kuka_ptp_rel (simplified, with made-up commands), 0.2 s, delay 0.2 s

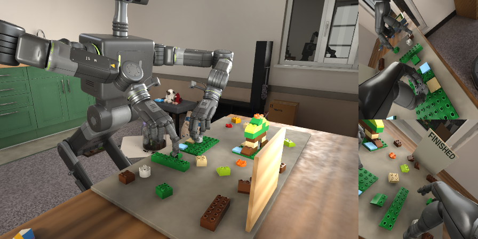R joints 121 59 -124 130 50 -61 83, 461 -219 830, 1 0 -100, 100 3 1, 96, tips 16 -12 123, 23 102 125, 6 103 126, -10 40 66, -22 39 60. L joints 95 31 -98 100 100 -46 -26, 456 -1 791, 0 0 -100, -3 100 0, 23, tips 15 -27 124, 24 -65 126, 6 -66 125, -10 -43 56, -22 -42 51. Torso joints 189. Base. Camera 880 -691 1117, -57 76 -31, 80 60 1

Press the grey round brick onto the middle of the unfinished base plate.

R: GRIP(82.0)
R: SET_thumb({thumb_x -0.1, thumb_y 9.8, thumb_z 1.1})
R: SET_index({index_x -0.1, index_y -9.9, index_z 1.0})
R: SET_middle({middle_x 0.0, middle_y -9.0, middle_z 0.3})
L: PTP_REL {A1 -0.30, A2 -0.06, A3 -0.10, A4 -0.31, A5 -0.30, A6 0.39, A7 0.58}
L: GRIP(8.3)
